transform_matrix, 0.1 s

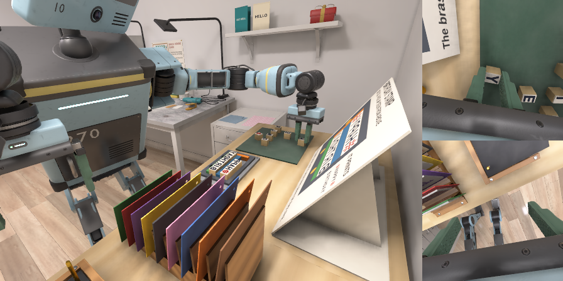R 406 -158 161, -1 0 -100, 0 -100 0, 110. L 478 580 36, -1 0 -100, -100 -4 1, 23. Base. Camera 785 -124 366, -70 59 -41, 67 74 -7
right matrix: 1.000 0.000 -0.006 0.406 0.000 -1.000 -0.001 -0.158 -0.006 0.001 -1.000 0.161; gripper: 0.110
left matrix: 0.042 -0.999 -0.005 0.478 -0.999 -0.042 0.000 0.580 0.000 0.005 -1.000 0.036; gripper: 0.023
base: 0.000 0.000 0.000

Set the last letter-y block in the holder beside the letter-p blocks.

left matrix: 0.042 -0.999 -0.004 0.478 -0.999 -0.042 -0.001 0.580 0.000 0.004 -1.000 0.038; gripper: 0.017
